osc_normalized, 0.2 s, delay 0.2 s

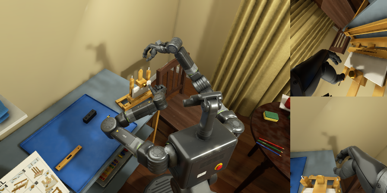R 655 3 373, 14 47 -87, 99 -2 15, 20, tips 15 29 124, 24 64 125, 7 64 125, -10 40 66, -22 39 60. L 538 0 223, 100 9 -3, -5 83 56, 38, tips 15 -20 125, 24 -73 126, 6 -73 125, -10 -40 66, -21 -39 59. Base. Camera -299 520 1137, 61 -34 -72, -42 -90 7

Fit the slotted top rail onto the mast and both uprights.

[0.000, 0.000, 0.000, 0.000, 0.000, 0.000, 0.59, 0.000, 0.000, 0.000, 0.000, 0.000, 0.000, 0.000, 0.000, 0.000, 0.000, 0.000, 0.000, 0.000, 0.000, 0.000, -0.034, 0.260, 0.119, -0.206, 0.207, 0.235, 0.46, 0.001, -0.019, -0.005, -0.003, 0.009, -0.002, 0.000, 0.013, -0.002, 0.000, 0.000, 0.000, 0.005, -0.001, -0.007, 0.000, 0.000, 0.000]
